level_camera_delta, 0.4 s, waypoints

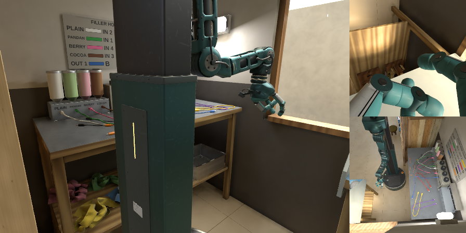R 412 195 802, 58 81 12, 79 -59 17, 34, tips 0 29 106, 20 12 152, -21 12 153. Base. Camera 298, 0 25 97, 100 -1 0

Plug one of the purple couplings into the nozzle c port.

R461504572501516501501t500500500i500500500m500500499 B501500501
